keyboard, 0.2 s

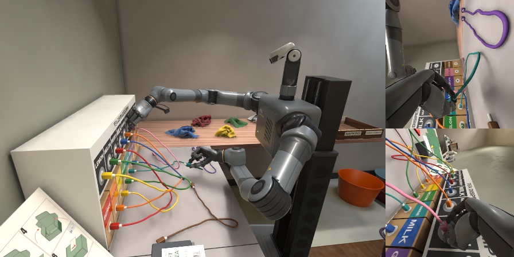R -290 309 913, -67 73 -10, -5 -18 -98, 8, tips 15 31 123, 25 64 124, 6 45 63, -14 43 56. L -4 478 856, -86 44 -28, 44 32 -84, 1, tips 15 -34 123, 25 -59 124, 6 -45 64, -14 -43 56. Base. Camera 567, 0 33 94, 100 -1 0

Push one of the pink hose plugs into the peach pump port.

R> z2 thumb 1 -3 1 index 0 1 1 middle 0 0 6 ring 0 -2 6 L> x1
